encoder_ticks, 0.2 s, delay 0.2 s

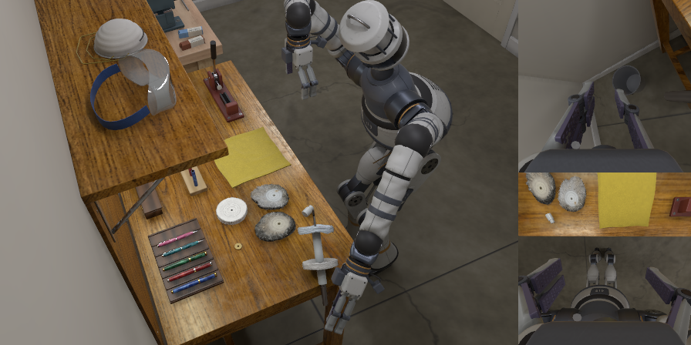R joints 164 10 86 69 -43 -110 67, 343 -24 1115, 0 0 -100, 0 -100 0, 120. L joints 161 30 -23 88 3 1 -67, 535 568 832, 59 36 -72, -24 -77 -59, 33. Torso joints 379. Camera 867 1054 2057, -22 -63 -74, -92 39 -6
3909,2158,3022,2835,1562,792,2805,120,3881,2388,1787,3047,2077,2054,1280,33,379

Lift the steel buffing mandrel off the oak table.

3908,2157,3022,2834,1563,791,2805,120,3869,2736,1984,3060,1790,2226,1133,33,379
